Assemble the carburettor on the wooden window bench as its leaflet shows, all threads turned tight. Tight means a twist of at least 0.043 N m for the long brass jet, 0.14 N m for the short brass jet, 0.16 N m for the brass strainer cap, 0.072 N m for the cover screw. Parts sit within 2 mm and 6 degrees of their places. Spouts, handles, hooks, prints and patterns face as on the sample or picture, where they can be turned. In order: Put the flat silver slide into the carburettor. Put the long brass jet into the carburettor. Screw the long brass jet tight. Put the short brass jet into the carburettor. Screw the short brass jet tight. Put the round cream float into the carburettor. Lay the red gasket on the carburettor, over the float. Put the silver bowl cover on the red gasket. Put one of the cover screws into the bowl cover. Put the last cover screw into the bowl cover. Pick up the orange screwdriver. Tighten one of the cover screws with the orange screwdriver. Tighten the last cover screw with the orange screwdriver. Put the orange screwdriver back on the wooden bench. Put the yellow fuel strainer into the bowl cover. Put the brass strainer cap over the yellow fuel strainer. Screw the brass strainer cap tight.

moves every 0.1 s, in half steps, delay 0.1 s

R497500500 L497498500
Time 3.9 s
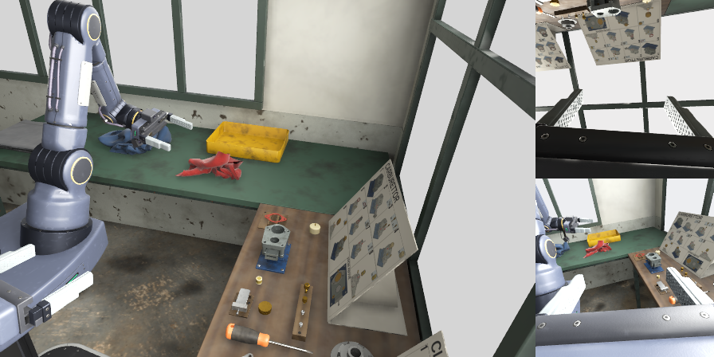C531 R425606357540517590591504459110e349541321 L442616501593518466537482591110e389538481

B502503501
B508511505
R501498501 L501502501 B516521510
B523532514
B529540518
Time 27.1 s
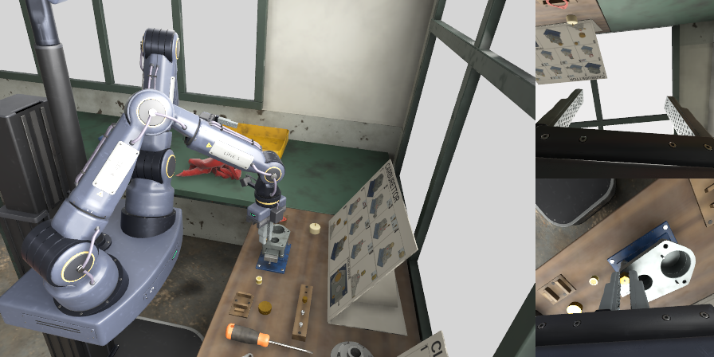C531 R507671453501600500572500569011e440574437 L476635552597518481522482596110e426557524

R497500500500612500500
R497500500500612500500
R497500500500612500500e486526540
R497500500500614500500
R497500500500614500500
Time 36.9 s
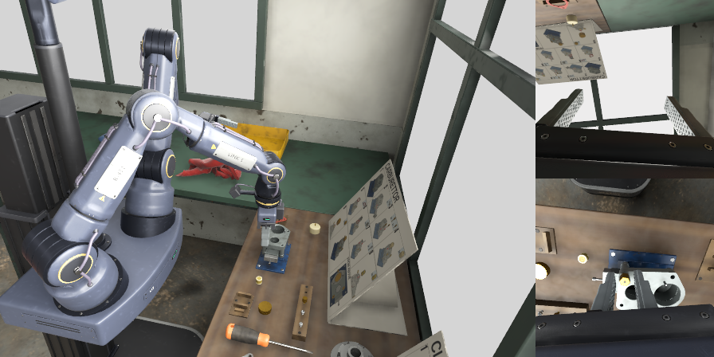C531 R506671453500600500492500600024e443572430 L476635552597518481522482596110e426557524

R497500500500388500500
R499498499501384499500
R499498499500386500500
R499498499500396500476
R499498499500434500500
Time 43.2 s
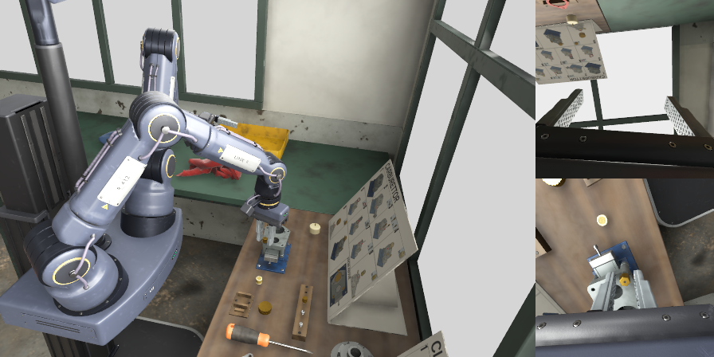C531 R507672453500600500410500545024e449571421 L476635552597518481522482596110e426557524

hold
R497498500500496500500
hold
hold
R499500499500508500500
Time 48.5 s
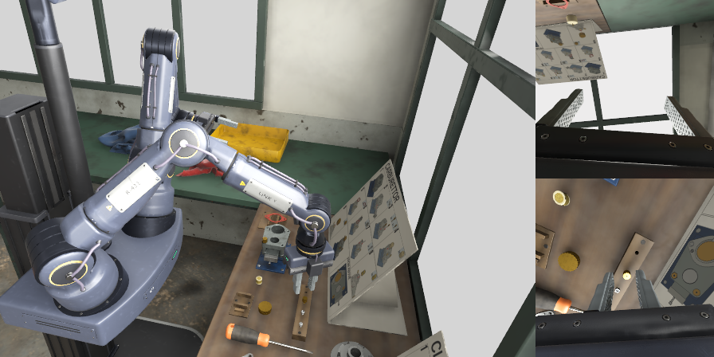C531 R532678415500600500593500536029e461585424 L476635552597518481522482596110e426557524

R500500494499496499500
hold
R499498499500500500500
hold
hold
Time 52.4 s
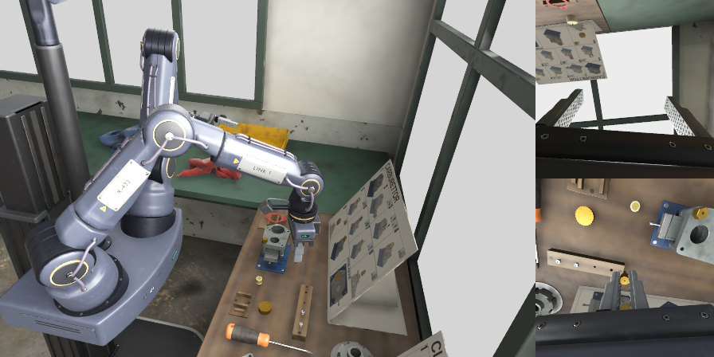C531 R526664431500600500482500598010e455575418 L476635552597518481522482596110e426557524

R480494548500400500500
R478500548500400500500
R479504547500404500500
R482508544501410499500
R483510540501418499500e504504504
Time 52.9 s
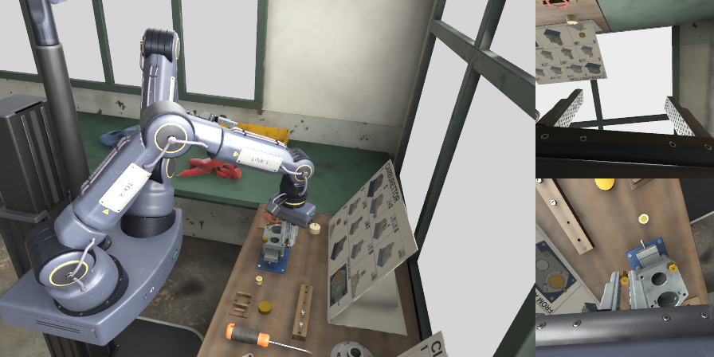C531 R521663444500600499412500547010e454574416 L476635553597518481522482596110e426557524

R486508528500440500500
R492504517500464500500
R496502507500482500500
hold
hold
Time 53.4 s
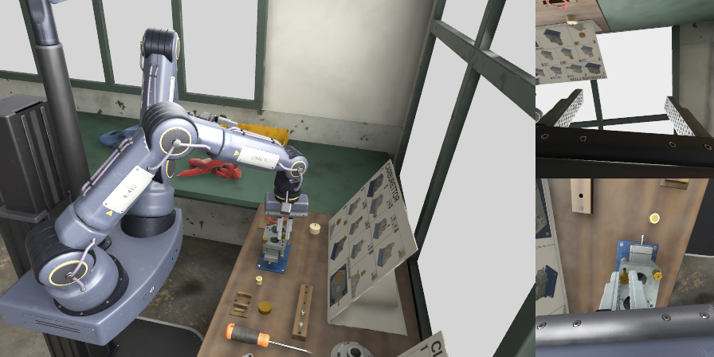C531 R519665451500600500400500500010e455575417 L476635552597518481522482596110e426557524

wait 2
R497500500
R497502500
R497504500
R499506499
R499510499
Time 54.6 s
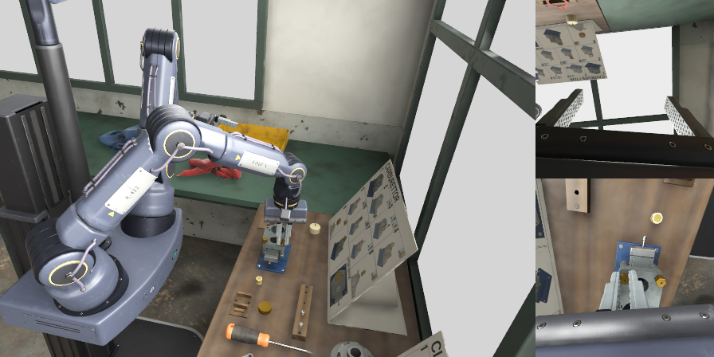C531 R519671451500600499400500500010e457577418 L476635552597518481522482596110e426557524

hold
hold
R497500497501548501500
R497500497501598501500
R497500497500620500500
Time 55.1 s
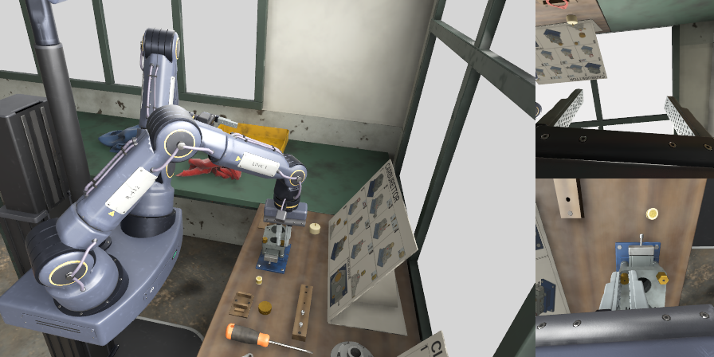C531 R519671451500600500403500524010e457577419 L476635552597518481522482596110e426557524

R496500499500620500500e480502543
R496500499500620500500
R496500499500622500500
R496500499500620500500
R496500499499618501500
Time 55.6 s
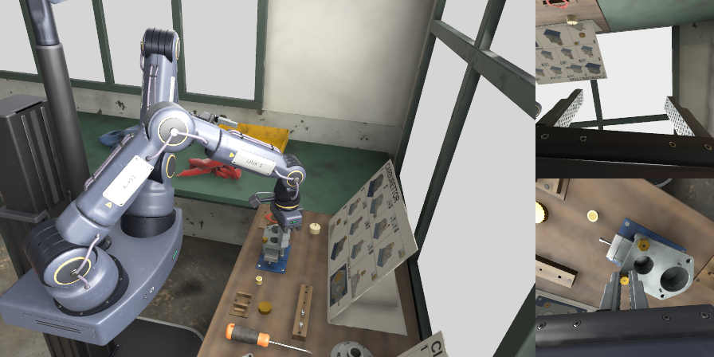C531 R519671451500600500477500597010e452578428 L476635552597518481522482596110e426557524

R496500499499622501500
R494500500500622500500e483516543
R496500501500620500500
R496500501501618501500
R496500501501620501500
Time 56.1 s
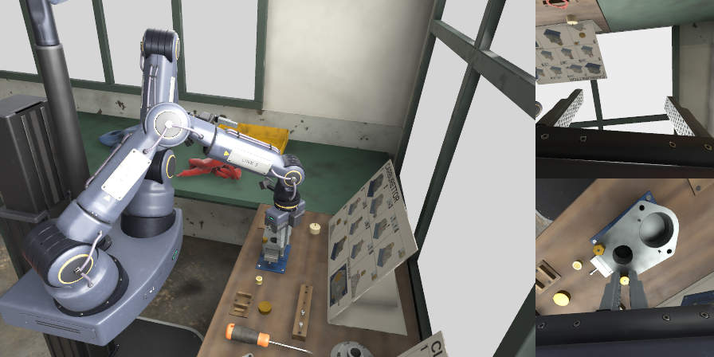C531 R519671451500600500577500563010e448581438 L476635552597518481522482596110e426557524

R496500501500618500500e487522538
R496500501500622500500
R497500500501618501500
R497500500500620500500
R499500501500620500500e492528531
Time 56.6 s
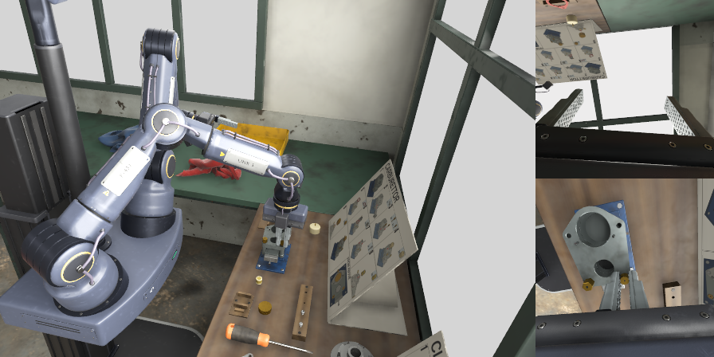C531 R519671451500600500591500459010e445586446 L476635553597518481522482596110e426557524

R499500501500620500500
R499500501500612500500
R499500501500570500500
hold
R499500501500504500500
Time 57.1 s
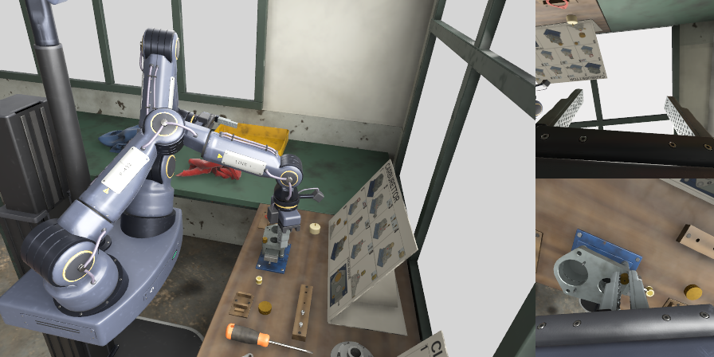C531 R519671451500600500528500404010e443591453 L476635552597518481522482596110e426557524

hold
hold
R499500501500498500512
hold
hold
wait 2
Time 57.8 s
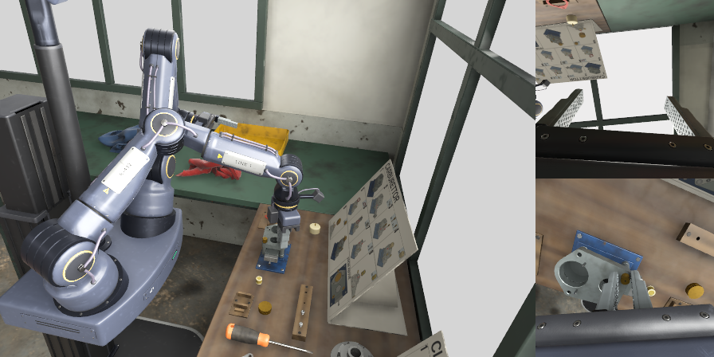C531 R519671451500600500527500404022e443592453 L476635553597518481522482596110e426557524

R499498496
R499498496500492500500
R497498497500452500500e503494494
R499498499501410499500
R499498499501388499500
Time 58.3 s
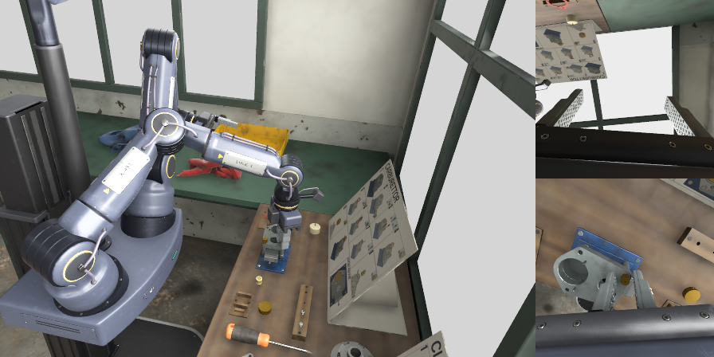C531 R519671451500600500540500408022e444591452 L476635553597518481522482596110e426557524

R497498497500386500500
R497498500500388500500e508482477
R497498500500386500500
R499498499500384500500
R499498499500386500500
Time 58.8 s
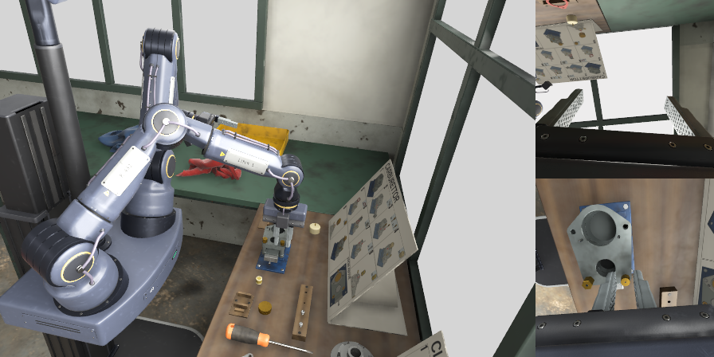C531 R518671451500600500599500489022e446585445 L476635553597518481522482596110e426557524

R499498499501386499500e511484472
R497498497500386500500
R497498497500386500500
R499498499500384500500
R499498499500388500500
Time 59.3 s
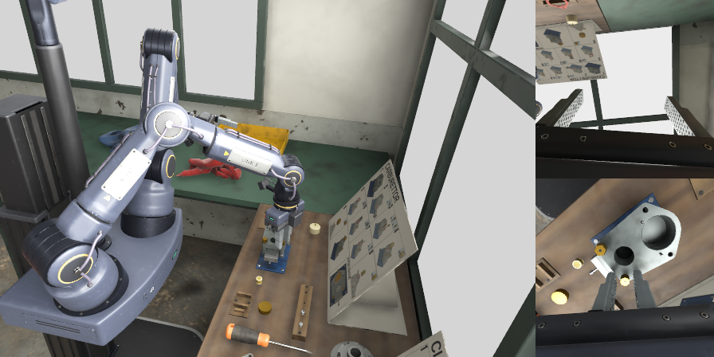C531 R519671451500600500558500581022e449580437 L476635553597518481522482596110e426557524

R497498500500386500500e513492470
R497498500500386500500
R499500499500386500500
R499498499501386499500
R497498497501386499500
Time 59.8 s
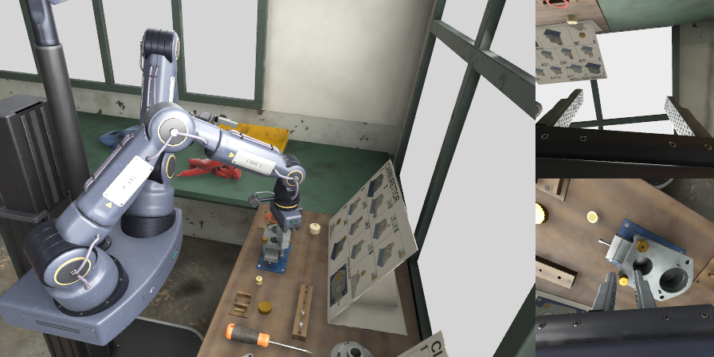C531 R519671451500600500458500591022e453578428 L476635553597518481522482596110e426557524

R497498497500386500500e514498472
R499498499500384500500
R497498500500384500500
R499498499500386500500
R499498499500384500500
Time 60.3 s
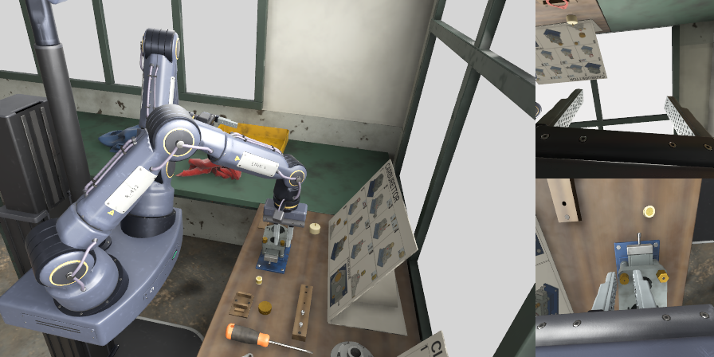C531 R519671451500600500400500509022e457577418 L476635553597518481522482596110e426557524

R499498499500388500500
R499498499501386499500e513504473
R497500497501392499478
R496500499500432500500
R497498500500476500500
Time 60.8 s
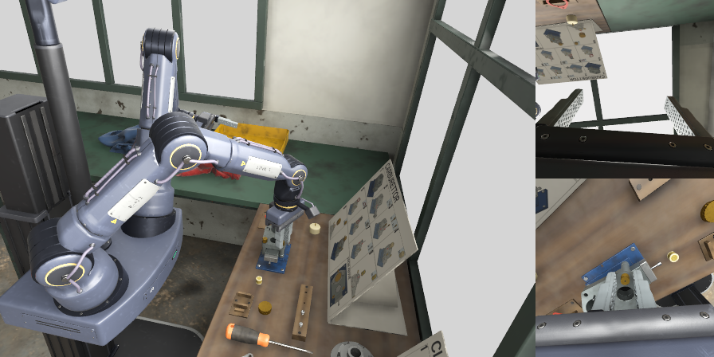C531 R519671451500600500442500418022e461578410 L476635552597518481522482596110e426557524

hold
hold
R499500499
R499500499500508500500
R499500499500546500500
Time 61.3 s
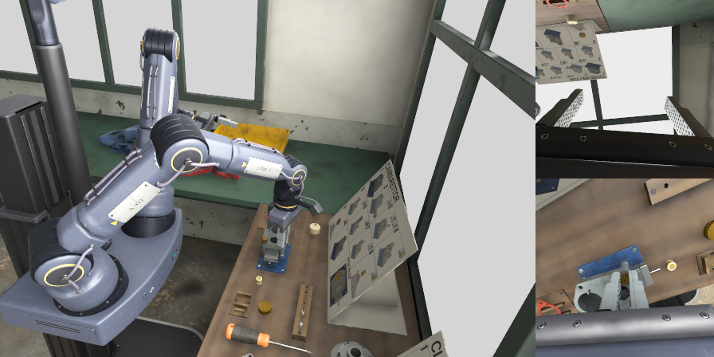C531 R519671451500600500452500413010e461579410 L476635552597518481522482596110e426557524

R499500499500590500500
R499500499500612500500
R499500499500612500500
R499500499500614500500e482496538
R499500499500614500500
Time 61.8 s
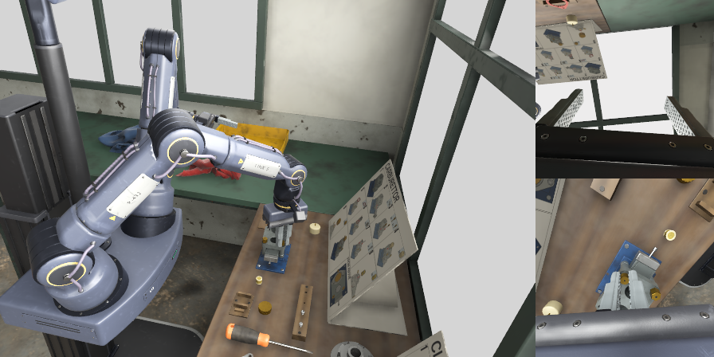C531 R519671451500600500405500470010e458577415 L476635553597518481522482596110e426557524

R497500497500614500500
R497500497500614500500
R496500499499616501500
R496500499499614501500
R496500499500616500500e483506540
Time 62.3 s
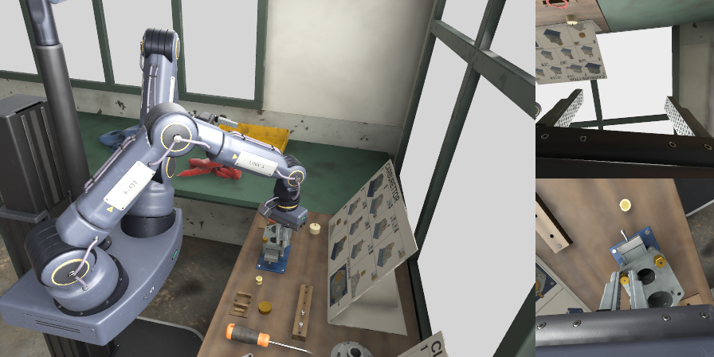C531 R519671451500600500426500568010e454577424 L476635553597518481522482596110e426557524

R496500499500612500500
R496500499501614501500
R496500499501614501500
R496500499499612501500e486514540
R497500500500616503500
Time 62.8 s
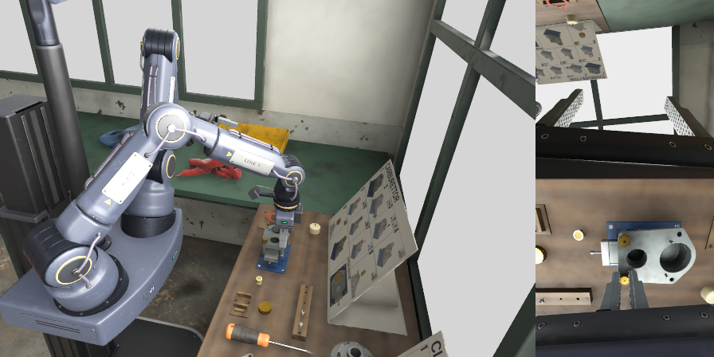C531 R519671451501600500522500597010e450579433 L476635552597518481522482596110e426557524

R496500501501614501500
R496500501500614500500
R496500501500612500500e486520537
R497500500500614500500
R497500500500616500500
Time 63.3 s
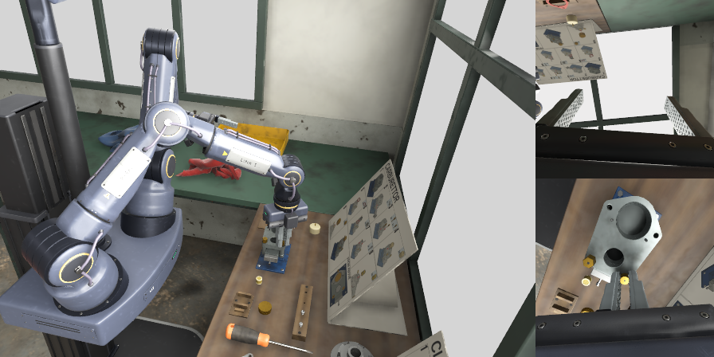C531 R519671451500600500596500528010e447583442 L476635552597518481522482596110e427557524

R497500500500614500500
R497500500500614500500e492526531
R497500500500614500500
R497500500500612500500
R499500501500608500500
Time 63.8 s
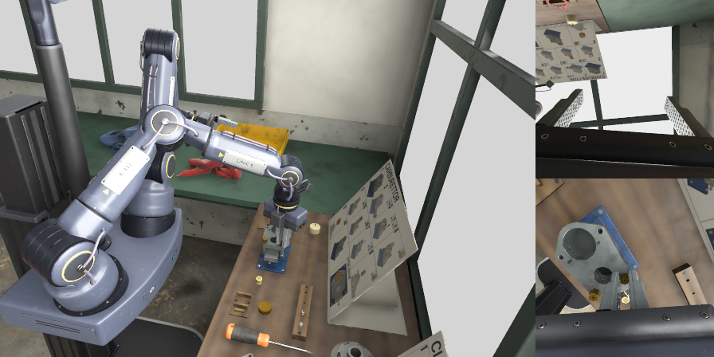C531 R519671451500600500572500430010e444589450 L476635553597518481522482596110e426557524

R499500501500568500500
R497500500500526500500
hold
hold
R497500500500498500512
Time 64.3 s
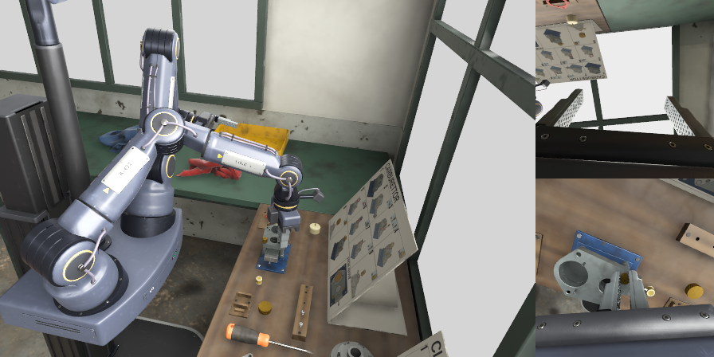C531 R519671451500600500527500404010e443591453 L476635552597518481522482596110e426557524

hold
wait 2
R499498499
hold
R500498497500492500500
R500498497500454500500e503496494
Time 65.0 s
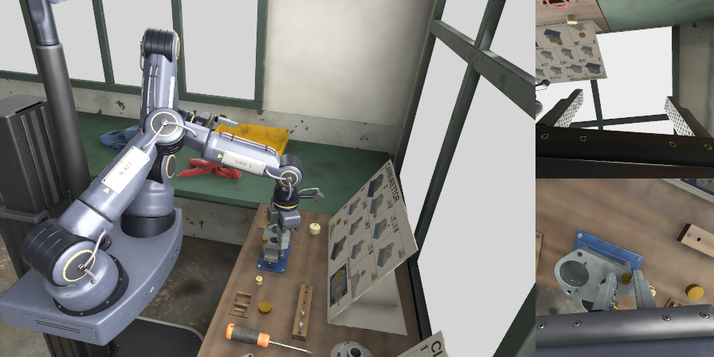C531 R518672451500600500528500404022e443591453 L476635553597518481522482596110e426557524

R499498499500410500500
R496498499500388500500
R497498497500386500500
R499498499501386501500e510482476
R499498499503384500500
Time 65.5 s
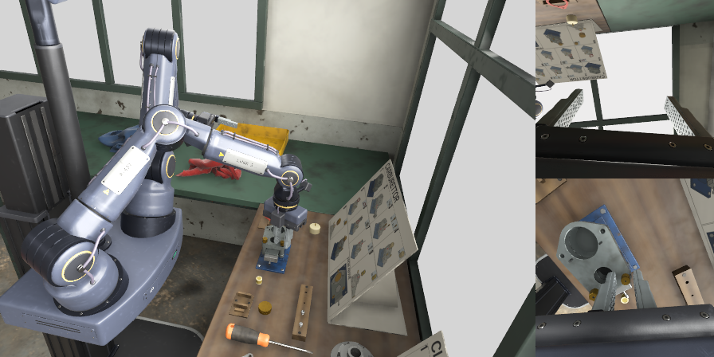C531 R518671451500600499586500449022e445587448 L476635552597518481522482596110e426557524

R499500499501386499500
R499498499500384500500
R499498499500386500500
R499498499501384499500e510484470
R497498497501386499500
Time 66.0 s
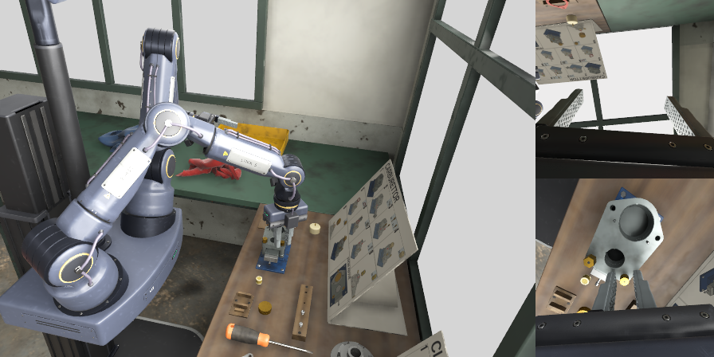C531 R519672451500600500586500551022e448582440 L476635552597518481522482596110e426557524

R496500499500386500500
R499498499500386500500
R497498500500386500500
R499498499500384500500e513492470
R499500499500386500500
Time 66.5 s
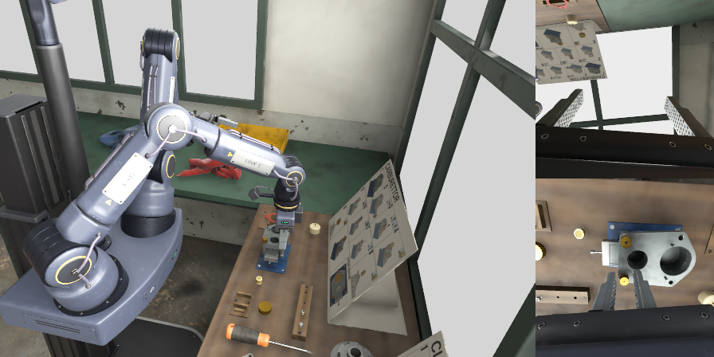C531 R519672451500600500497500600022e451578431 L476635552597518481522482596110e426557524

R499498499501386499500
R499498499501386499500
R497498497500384500500
R497498500500386500500
R497500500500384500500e513502473
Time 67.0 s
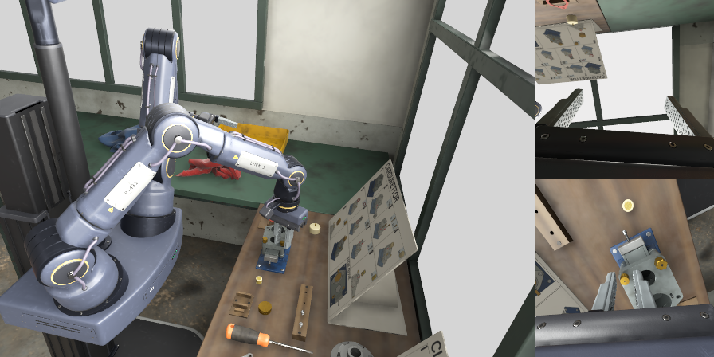C531 R519672451500600500411500547022e455577422 L476635552597518481522482596110e426557524

R497500497501386499500
R497498497501384499500
R499498499500394500478
R499498499500434500500
hold
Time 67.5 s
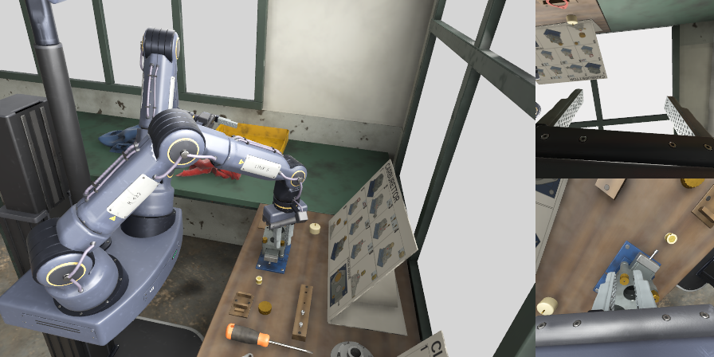C531 R519672451500600500415500447022e459578413 L476634552597518481522482596110e426557524

hold
R497498500500508500500
R497498500500548500500
R497498500500590500500
R497498500500610500500e482496538
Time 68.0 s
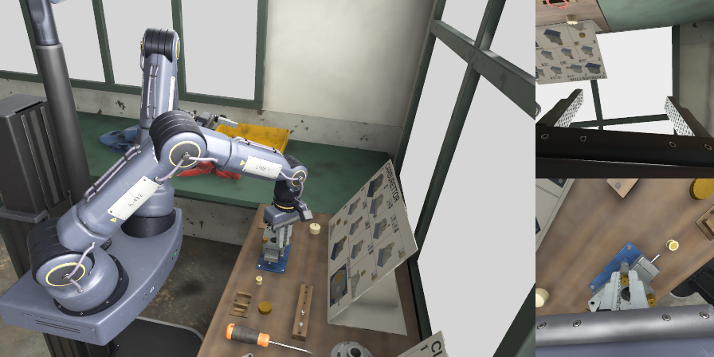C531 R519672451500600500414500449010e460578413 L476635552597518481522482596110e427557524

R497498500500614500500
R497498500500616500500
R497498500500614500500
R497498500500616500500
R497498500500616500500
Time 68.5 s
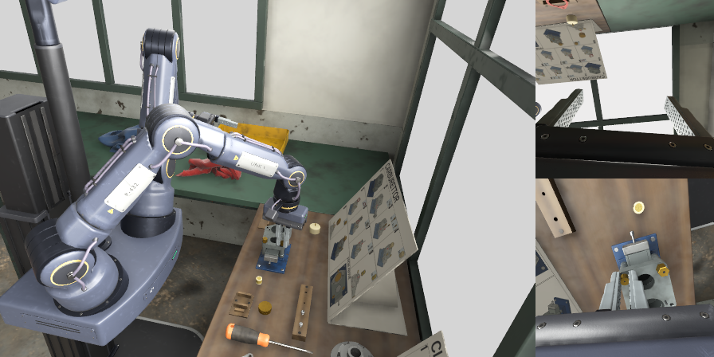C531 R519672451500600500413500549010e455577422 L476635552597518481522482596110e426557524

R497498500500614500500e485508541
R497498500500616500500
R497498500500616500500
R497498500501616501500
R497498500501614501500
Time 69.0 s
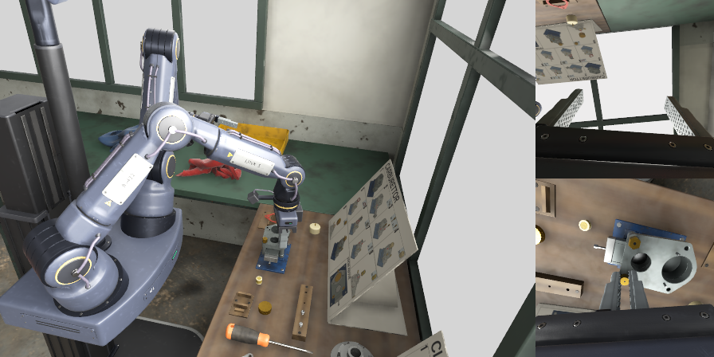C531 R519672451501600500501500600010e451578432 L476635552597518481522482596110e426557524

R497498500500614500500e487516538
R497498500500616500500
R497498500501616501500
R497498500501614501500
R497498500500614500500e490522535
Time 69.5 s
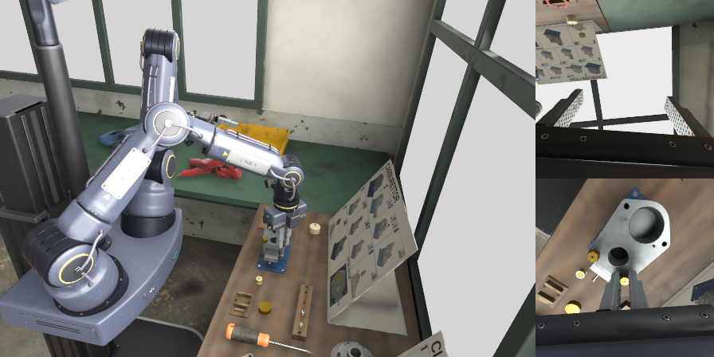C531 R519672451500600500588500548010e447582441 L476635552597518481522482596110e426557524

R497498500500616500500
R497498500500616500500
R497498500500616500500
R497498500501614501500e492526528
R497498500500616500500
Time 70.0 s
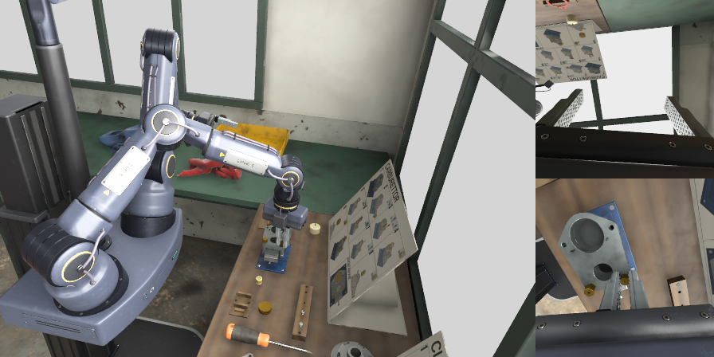C531 R519672451500600500585500447010e445587448 L476635552597518481522482596110e426557524

R497498500500606500500
R497498500500568500500
hold
hold
hold
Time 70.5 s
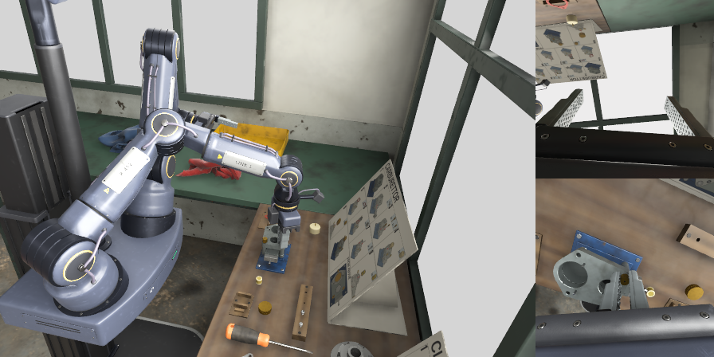C531 R519672451500600500527500404010e443592453 L476635552597518481522482596110e426557524

R497498500500498500512
hold
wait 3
R497500497500500500500
R499500496500474500500
R499500496500430500500
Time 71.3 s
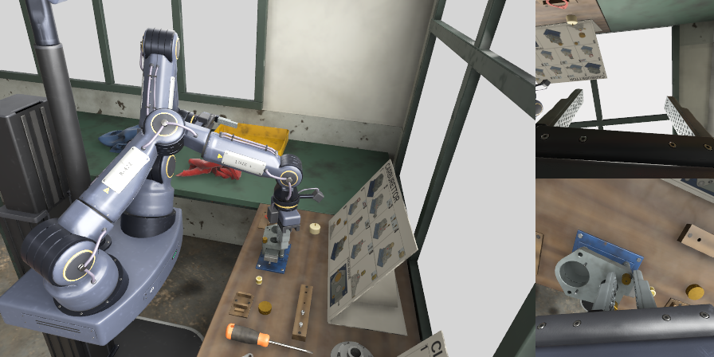C531 R519672451500600500527500404022e443592453 L476635553597518481522482596110e426557524

R499498499500398500500e507482482
R499498499500386500500
R499498499500384500500
R497498497501386501500
R497498497501384499500e510480473
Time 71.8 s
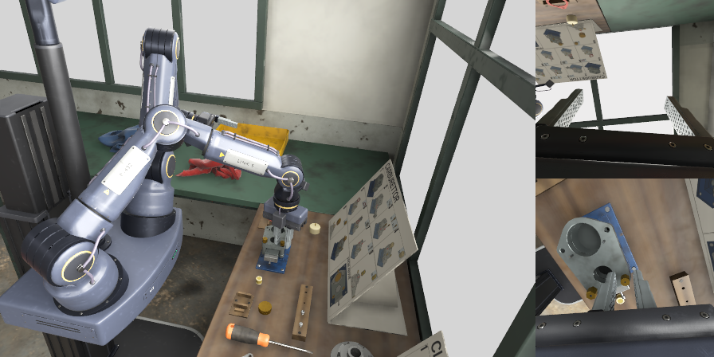C531 R519672451500600500591500458022e445587448 L476635553597518481522482596110e426557524

R499498499501386499500
R497498500500384500500
R499498499500384500500
R499500499500384500500
R497498497500384500500e511488472
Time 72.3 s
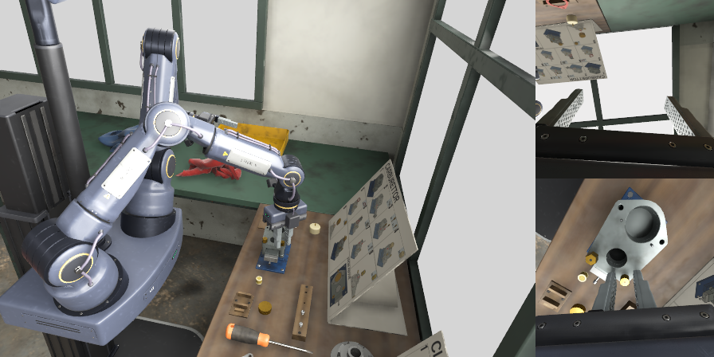C531 R519672451500600500580500559022e448582439 L476635552597518481522482596110e426557524

R497498500500386500500
R497498500500384500500
R499498499500386500500
R497498497501386499500
R497500497501384499500
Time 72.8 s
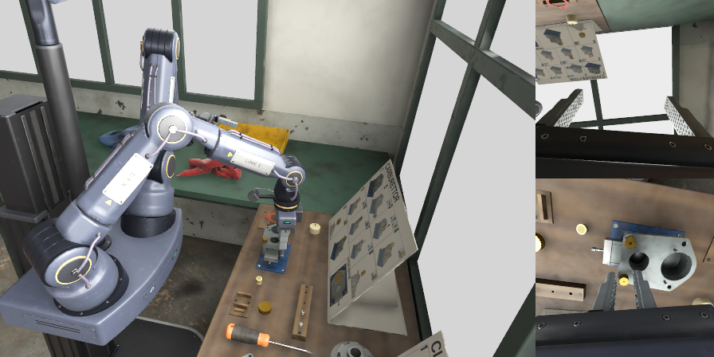C531 R519672451500600500488500599022e451578431 L476635552597518481522482596110e426557524

R499498499500386500500e514498472
R499498499500384500500
R499498499500384500500
R497498497500382500500
R497500500500386500500
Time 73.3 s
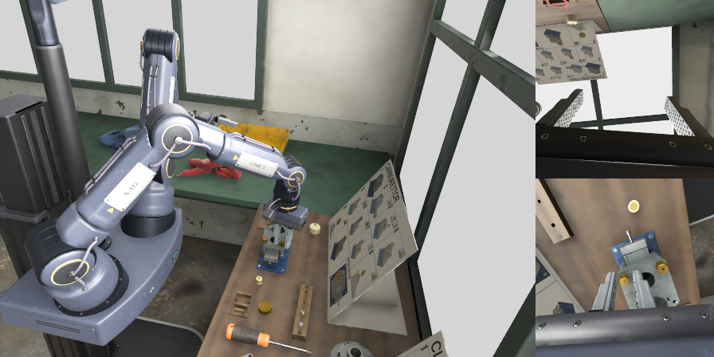C531 R519672451500600500407500536022e456577421 L476635553597518481522482596110e426557524

R497500500500386500500
R499498499501384499500e513504473
R499498499501410499478
R499498499500458500500
R497500497500488500500
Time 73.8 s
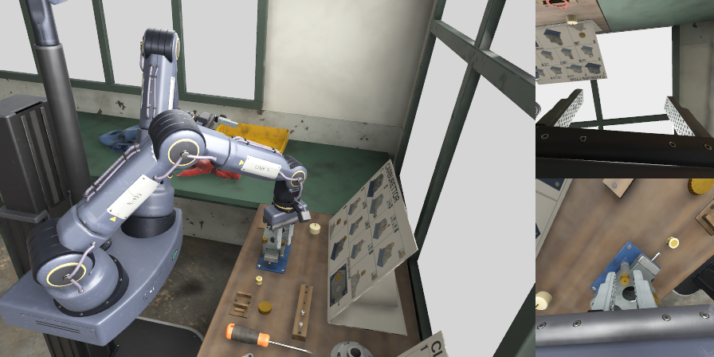C531 R519672451500600500419500442022e459578413 L476635552597518481522482596110e426557524

hold
hold
hold
R497498500500526500500
R497498500500574500500
